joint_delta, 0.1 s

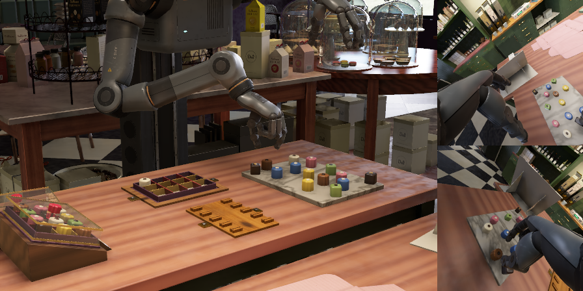R joints 1 22 -21 121 15 -75 12, 514 -163 81, 1 0 -100, 94 33 1, 18, tips 16 23 123, 26 71 125, 6 44 75, -13 40 66. L joints 90 40 -65 84 -117 82 -117, 606 -32 328, 0 0 -100, -100 0 0, 96, tips 17 13 122, 29 -106 123, 6 -107 125, -18 -107 121. Torso joints 752. Camera 1509 -1360 506, -67 69 -27, 72 70 -1

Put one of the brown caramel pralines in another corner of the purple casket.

R493499497492496517498501t500500500i500500500m500500500r500500500
